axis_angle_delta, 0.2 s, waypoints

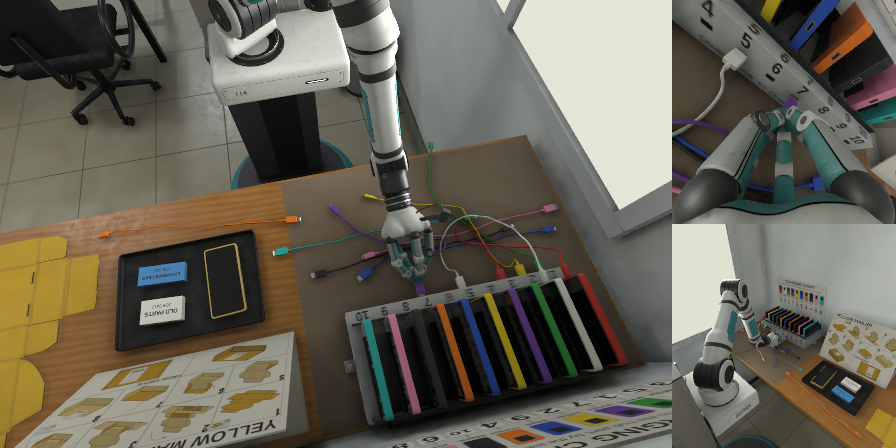R 647 264 857, 91 7 -41, -4 -97 -24, 1, tips 0 -7 148, 8 -3 149, 6 8 145, -5 7 151, -8 -2 148. Base. Camera 803 66 1599, -38 6 -92, 20 98 -2

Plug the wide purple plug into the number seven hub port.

position: 0.3 0.0 0.0; rotation: -0.90 -0.41 -0.17 0.3; gripper: 0.9; thumb: 0.0 1.6 -1.0; index: -2.2 0.7 -1.5; middle: -1.1 -1.3 -1.1; ring: 1.7 -2.3 -1.6; little: 2.2 0.7 -1.6
base: 0.0 0.0 0.0
